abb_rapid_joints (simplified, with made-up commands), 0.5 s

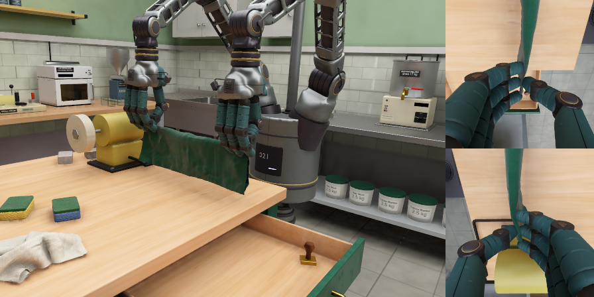R joints -11 34 -9 90 -17 59 13, 723 -202 1067, 0 0 -100, 100 0 0, 0, tips 0 -19 232, 37 2 233, 0 9 236, -37 6 233. L joints -6 34 -7 88 -19 60 10, 736 248 1061, -1 1 -100, -100 0 1, 0, tips 0 19 231, 37 -2 233, 0 -8 235, -37 -6 233. Torso joints 101. Camera 1577 843 1308, -76 -60 -24, -63 78 4
T_ROB_R: MoveAbsJ [-11.1,33.8,-9.4,90.3,-17.5,58.7,12.5], v10, fine, tool0;
T_ROB_R: g_MoveTo 0.0;
T_ROB_R: Set_thumb [0.0,-18.8,231.6];
T_ROB_R: Set_index [36.8,1.6,232.9];
T_ROB_R: Set_middle [0.0,9.0,235.6];
T_ROB_R: Set_ring [-36.8,6.0,233.0];
T_ROB_L: MoveAbsJ [-6.2,34.4,-7.4,87.6,-19.3,59.9,10.2], v10, fine, tool0;
T_ROB_L: g_MoveTo 0.0;
T_ROB_L: Set_thumb [0.0,19.2,231.3];
T_ROB_L: Set_index [36.8,-2.2,232.7];
T_ROB_L: Set_middle [0.0,-8.4,235.2];
T_ROB_L: Set_ring [-36.8,-5.8,233.1];
Set_torso [101.4];

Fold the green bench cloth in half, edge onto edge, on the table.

T_ROB_R: MoveAbsJ [-9.6,39.7,-8.8,80.9,-16.4,61.6,10.6], v150, fine, tool0;
T_ROB_R: g_MoveTo 0.4;
T_ROB_R: Set_thumb [0.0,-11.5,228.8];
T_ROB_R: Set_index [36.9,1.2,232.7];
T_ROB_R: Set_middle [0.0,2.3,233.1];
T_ROB_R: Set_ring [-36.9,6.0,233.5];
T_ROB_L: MoveAbsJ [-5.0,40.3,-6.9,78.3,-18.3,62.7,8.5], v150, fine, tool0;
T_ROB_L: Set_thumb [0.0,12.6,228.7];
T_ROB_L: Set_index [36.9,-1.9,232.4];
T_ROB_L: Set_middle [0.0,-2.5,232.8];
T_ROB_L: Set_ring [-36.9,-5.7,233.1];
